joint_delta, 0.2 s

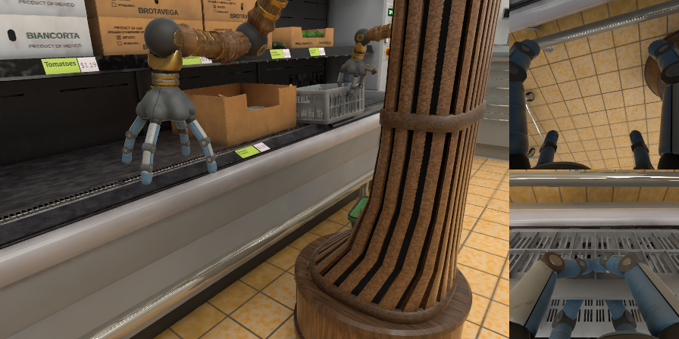R joints 106 62 -109 103 56 -66 -39, 486 -629 813, 25 -1 -97, 69 70 17, 10, tips 0 -15 176, 12 -5 175, -4 15 177, -14 4 177. L joints -13 45 111 116 -37 -93 11, 294 624 799, 6 5 -100, 51 -86 -1, 195, tips 0 110 179, 110 0 179, 0 -110 179, -110 0 179. Torso joints 428. Camera -405 1072 1052, 64 -69 -33, -74 -67 -3

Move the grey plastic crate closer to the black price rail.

R500510488500503521506490t499503498i496502497m501494497r505498497 L499500501500500501500500
